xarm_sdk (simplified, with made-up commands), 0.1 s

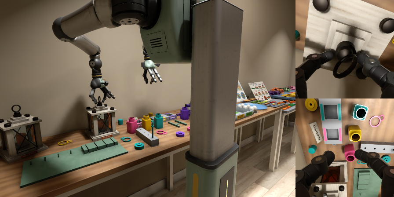R 478 -203 330, -1 0 -100, -100 7 1, 29, tips 0 -24 145, 23 102 129, 0 23 146, -23 101 131. L 594 121 223, 0 -3 -100, -13 99 -3, 34, tips 0 27 145, 23 -98 133, 0 -25 146, -23 -96 135. Base. Camera -397 569 426, 74 -64 -18, -66 -75 -2
right.set_servo_cartesian([477.8, -202.9, 329.7, 179.6, 0.0, -93.8])
right.set_gripper_position(198)
right.move_thumb(0.0, -24.5, 144.9)
right.move_index(23.0, 102.5, 129.3)
right.move_middle(0.0, 22.6, 146.4)
right.move_ring(-23.0, 100.7, 130.9)
left.set_servo_cartesian([593.7, 120.5, 223.3, -178.2, -0.1, -172.5])
left.set_gripper_position(231)
left.move_thumb(0.0, 26.8, 144.7)
left.move_index(23.0, -97.8, 133.3)
left.move_middle(0.0, -25.1, 146.3)
left.move_ring(-23.0, -95.9, 134.9)
base.move(0.0, 0.0, 0.0)

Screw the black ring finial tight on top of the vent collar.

right.set_servo_cartesian([478.1, -203.1, 329.5, 179.6, 0.0, -93.8])
right.set_gripper_position(201)
right.move_thumb(0.0, -25.0, 144.8)
right.move_index(23.0, 101.7, 129.7)
right.move_middle(0.0, 22.4, 146.4)
right.move_ring(-23.0, 103.5, 128.3)
left.set_servo_cartesian([593.7, 120.3, 223.6, -178.0, -0.1, -143.7])
left.move_thumb(0.0, 27.0, 144.7)
left.move_index(23.0, -101.9, 129.2)
left.move_middle(0.0, -25.0, 146.2)
left.move_ring(-23.0, -99.7, 131.4)
base.move(-0.1, -0.1, 0.0)
